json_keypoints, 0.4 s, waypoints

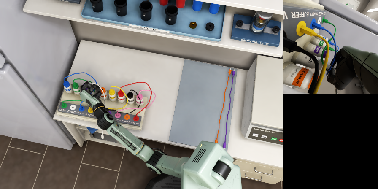R 594 554 921, 97 -10 -22, 13 98 14, 0, tips 21 46 127, 25 67 130, 8 52 83, -14 49 73. Base. Camera -177 210 2530, 41 4 -91, 6 -100 -2
{"arm": {"points": [477.7, 565.7, 946.7, 592.9, 543.9, 919.1, 595.5, 563.5, 921.9], "thumb": [20.6, 46.1, 126.6], "index": [24.9, 66.6, 130.2], "middle": [8.3, 51.7, 82.8], "ring": [-13.6, 48.8, 73.5]}, "base": [0.0, 0.0, 0.000]}

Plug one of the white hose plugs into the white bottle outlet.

{"arm": {"points": [479.0, 560.8, 922.6, 594.3, 540.0, 894.6, 597.0, 559.4, 898.5], "thumb": [24.6, 64.1, 116.6], "index": [28.9, 46.6, 117.2], "middle": [8.3, 51.7, 77.6], "ring": [-13.6, 50.7, 68.5]}}
